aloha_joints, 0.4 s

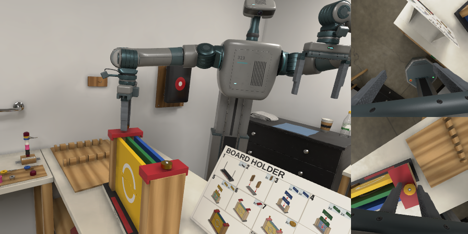R joints 47 80 -49 108 83 -91 111, 481 -545 288, 0 0 -100, -100 -8 0, 42. L joints 104 35 -83 116 -73 99 -97, 504 134 496, 0 0 -100, 0 -100 0, 128. Torso joints 887. Base. Camera 1304 -317 551, -97 -4 -24, -6 99 10
[1.818, 0.615, -1.445, 2.023, -1.270, 1.720, -1.699, 1.00, 0.824, 1.392, -0.860, 1.876, 1.444, -1.581, 1.929, 0.33, 0.887, 0.000, 0.000, 0.000]

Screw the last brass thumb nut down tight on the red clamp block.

[1.817, 0.615, -1.445, 2.023, -1.270, 1.720, -1.699, 1.00, 0.825, 1.393, -0.861, 1.878, 1.445, -1.581, 0.933, 0.33, 0.887, 0.000, 0.000, 0.001]
